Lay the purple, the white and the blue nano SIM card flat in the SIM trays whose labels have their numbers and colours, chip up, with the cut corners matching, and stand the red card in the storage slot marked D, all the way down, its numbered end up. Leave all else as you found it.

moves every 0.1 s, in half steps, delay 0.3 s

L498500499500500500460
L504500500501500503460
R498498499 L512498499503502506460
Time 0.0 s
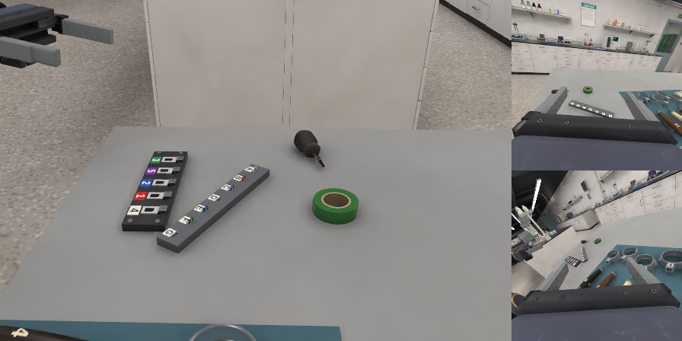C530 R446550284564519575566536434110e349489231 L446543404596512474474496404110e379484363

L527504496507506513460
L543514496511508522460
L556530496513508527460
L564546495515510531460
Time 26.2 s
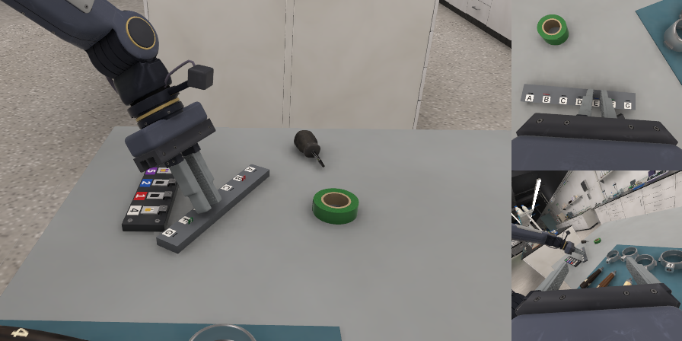C530 R446550284564519575566536434110e349489231 L485593386545585473448500414014e406491375

hold
hold
L497498501501500498497
hold
hold
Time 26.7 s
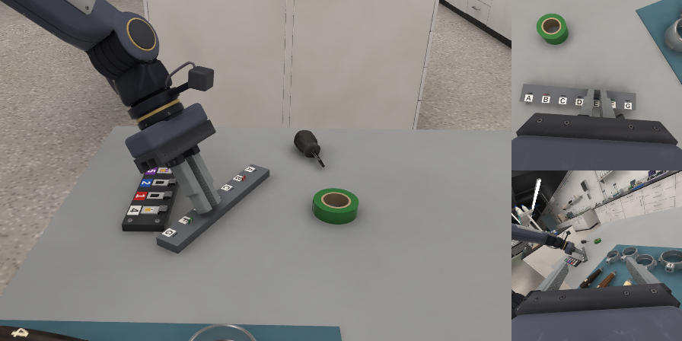C530 R446550284564519575566536434110e349489231 L485593386545585473448500414011e407491375

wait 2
L498492499500500500496
L498486499
L497478501
L496474500500500500509
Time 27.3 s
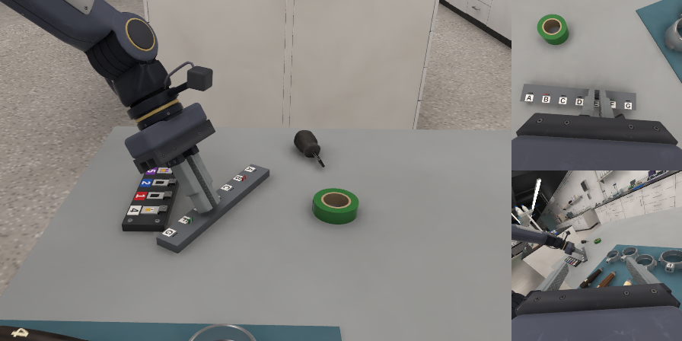C530 R446550284564519575566536434110e349489231 L485593386546585473448500414008e406491375

L493476505501496503500
L487482511502490505500
L478490520503482508500
L469496529503476511500
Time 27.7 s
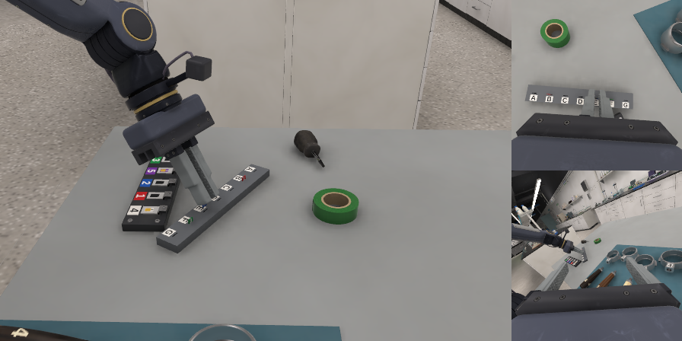C530 R446550284564519575566536434110e349489231 L484589386545585473448500414008e403490375

L463500535504474514500
L462500537503472515500
L462500537505470516500
L461500536505470516500e495494479
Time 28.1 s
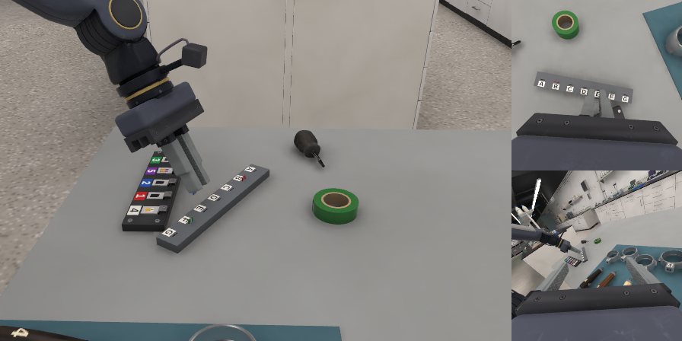C530 R446550284564519575566536434110e349489231 L481587389544587478457499410008e398488375

L461502536505472516500e505496473
L463506535505472516500
L472512528503476511500
L478516520503484508500
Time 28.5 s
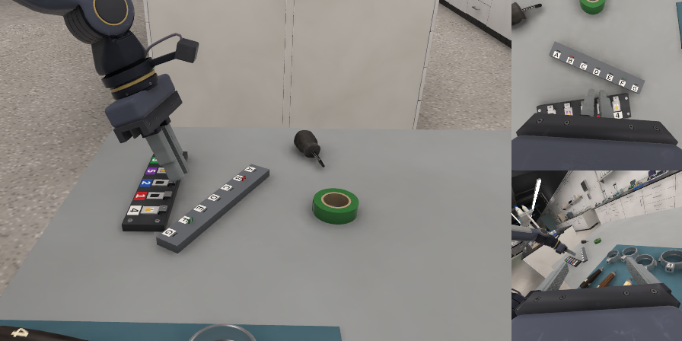C530 R446550284564519575566536434110e349489231 L472587398536593491480498402008e395487373

L487514511502492505500
L494508503
L497502501
hold
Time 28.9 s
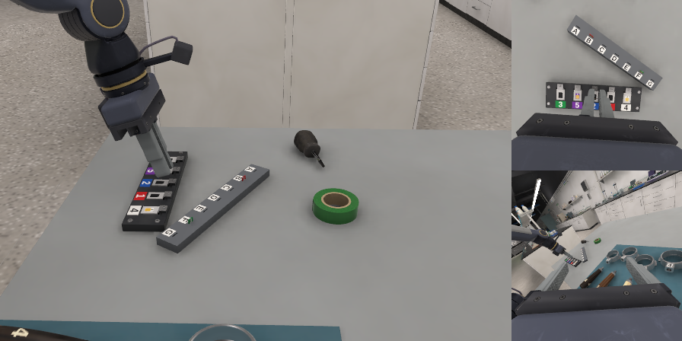C530 R446550284564519575566536434110e349489231 L466590404529596499497500400008e398487369

hold
hold
hold
hold
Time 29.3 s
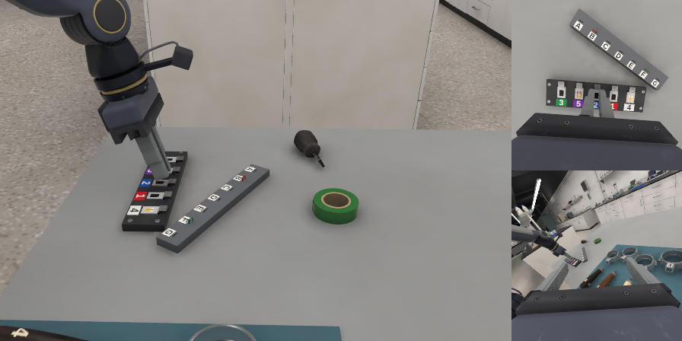C530 R446550284564519575566536434110e349489231 L466591405527596499498500400008e400487368

hold
L498502499
L498506499
L501506498500500496500
L504502500501500489500
L504500500500500487500
L503500499499500486500
L503502499499500486500
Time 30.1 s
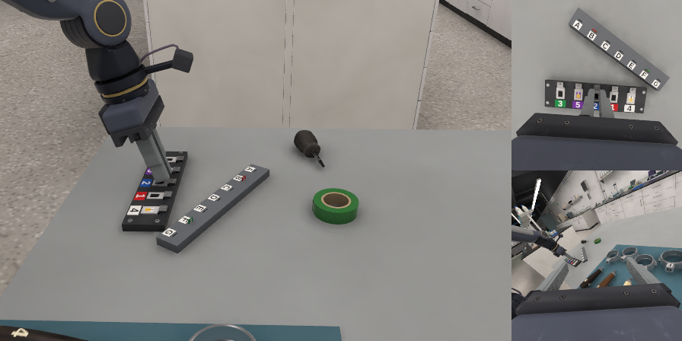C530 R446550284564519575566536434110e349489231 L466592405528596500498500400009e400487369

L500504500499500488500
L497504501
L496504500
L494504499
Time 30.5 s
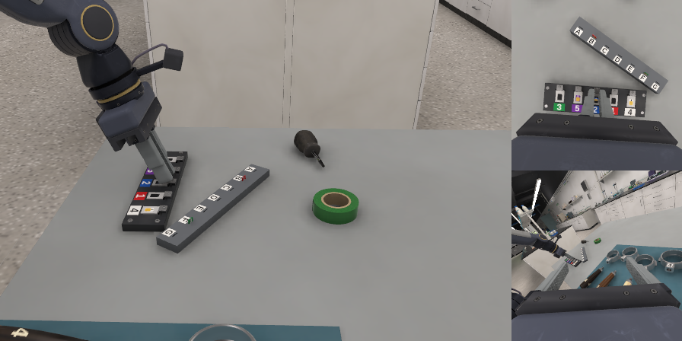C530 R446550284564519575566536434110e349489231 L467592405538592499498500400009e395487373

L494502499
hold
L494500499500500500500
L496500500
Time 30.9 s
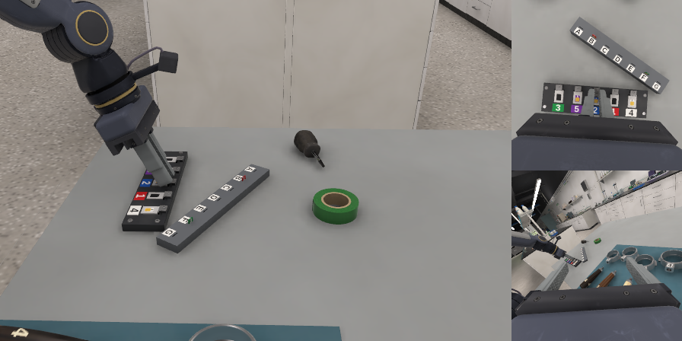C530 R446550284564519575566536434110e349488231 L467593405540591499498500400009e394487375

hold
hold
hold
L498500499500500500510
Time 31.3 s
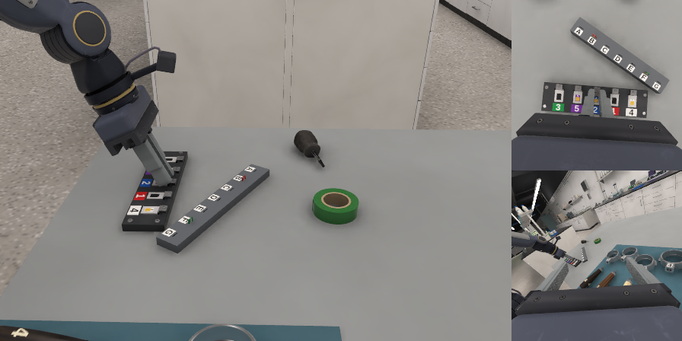C530 R446550284564519575566536434110e350489231 L467593405541591499498500400009e393487376

L498500499500500500505
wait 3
L498500499
hold
hold
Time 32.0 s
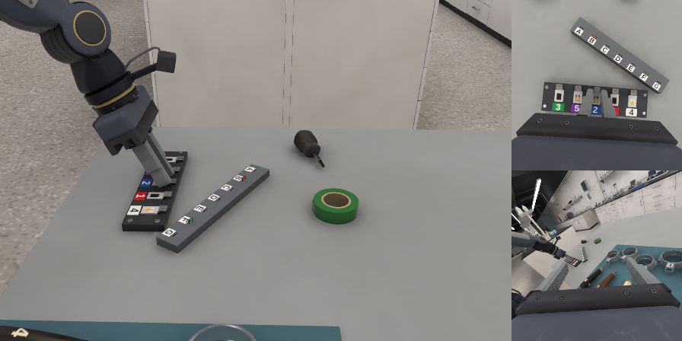C530 R446550284564519575566536434110e349489231 L467593405541591499498500400014e393487376

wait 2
L498494499
L498488499
L506480501500504500500
L515478501501508503500
L530480502502516505500
L546484504502522505500
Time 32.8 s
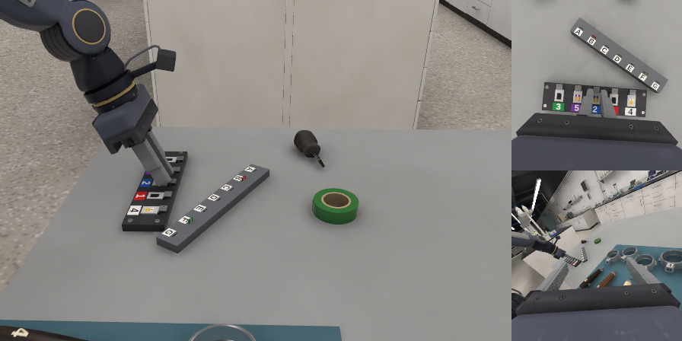C530 R446550284564519575566536434110e349489231 L467592405541591499498500400013e392487375

L554492504502528505500
L557496503502530505500
L558498501502530505500
L560500502502530505500
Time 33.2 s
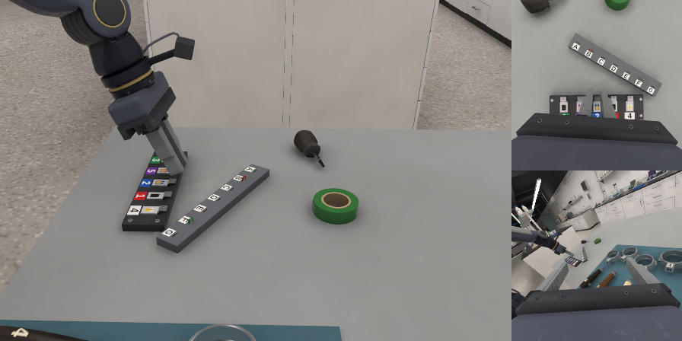C530 R446550284564519575566536434110e349489231 L472589405538592497489501401013e398488373

L557502503501530507500
L553504503502528505500
L544508503503524504500
L531512501501516503500
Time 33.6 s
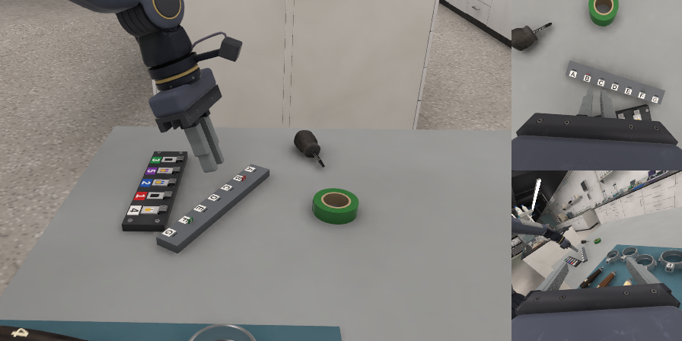C530 R446550284564519575566536434110e349489231 L486588406531594489465501406013e414493371

L515510501499508502500
L504506500500504500500
hold
hold
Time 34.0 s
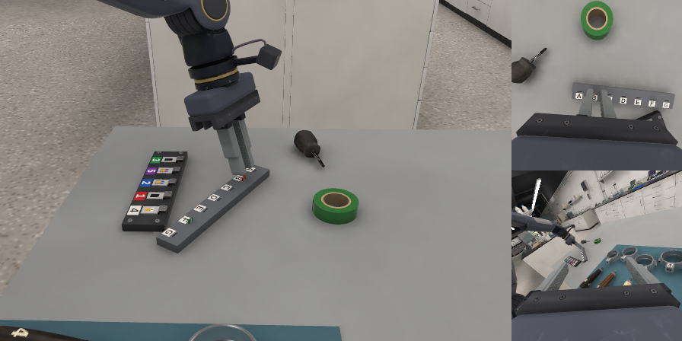C530 R446550284564519575566536434110e349489231 L495590407526596485450500413013e425500372

hold
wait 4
L498504499
L498510499
L498510499
